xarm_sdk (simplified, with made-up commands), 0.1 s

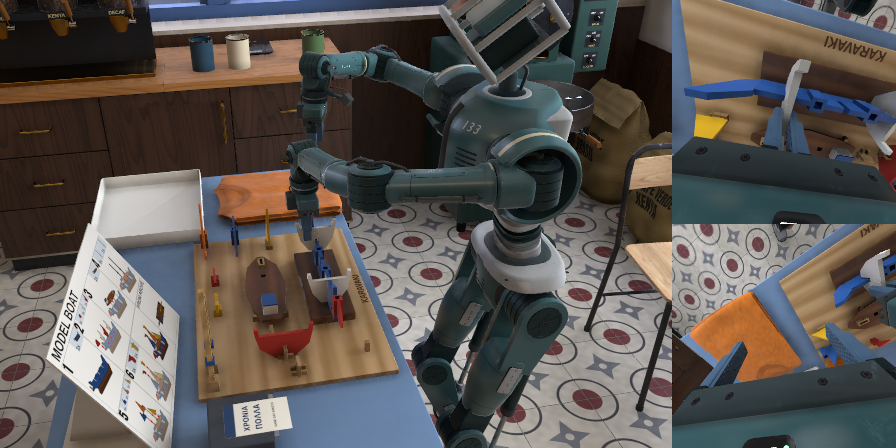R 400 -302 1115, 1 1 -100, 26 97 1, 110. L 453 -96 976, -1 0 -100, -4 100 0, 7. Base. Camera 591 1295 1809, -13 -86 -50, -99 16 -1
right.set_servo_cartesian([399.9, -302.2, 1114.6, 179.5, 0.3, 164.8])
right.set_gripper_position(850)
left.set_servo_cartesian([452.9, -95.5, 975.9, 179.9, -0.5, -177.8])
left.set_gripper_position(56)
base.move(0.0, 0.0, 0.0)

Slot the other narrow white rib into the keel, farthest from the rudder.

left.set_servo_cartesian([453.9, -94.6, 975.9, 180.0, -0.5, -177.8])
left.set_gripper_position(2)
base.move(-0.2, -0.2, 0.0)
